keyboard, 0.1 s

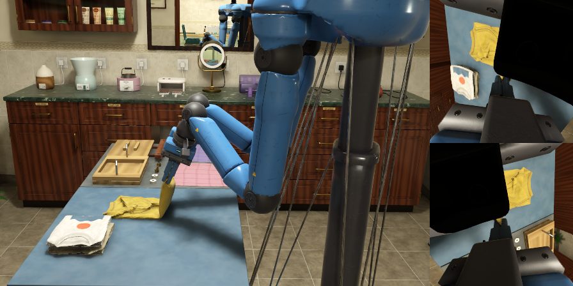R -135 503 1352, -38 92 -7, -92 -38 4, 4. L -139 503 1244, -38 92 5, 93 38 -2, 5. Base. Camera 644, 1 30 95, 100 -2 0

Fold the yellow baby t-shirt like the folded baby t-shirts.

R> a14 x3 L> a14 r2 z2
